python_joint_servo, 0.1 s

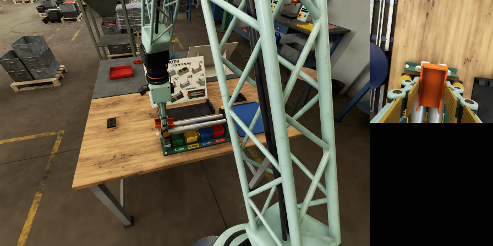R joints -13 29 120 0 31 103, 650 142 165, 0 0 -100, 100 0 0, 49. Torso joints 166. Base. Head -15 45. Camera 59 189 738, 68 -18 -71, -26 -97 0
arm.servo_j([-0.227, 0.505, 2.090, -0.007, 0.549, 1.799])
arm.gripper.move(0.049)
torso.move(0.166)
base.move(0.000, 0.000, 0.000)
head.move(-0.260, 0.785)

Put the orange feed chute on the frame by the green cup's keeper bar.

arm.servo_j([-0.225, 0.505, 2.089, -0.007, 0.549, 1.796])
arm.gripper.move(0.060)
head.move(-0.262, 0.785)
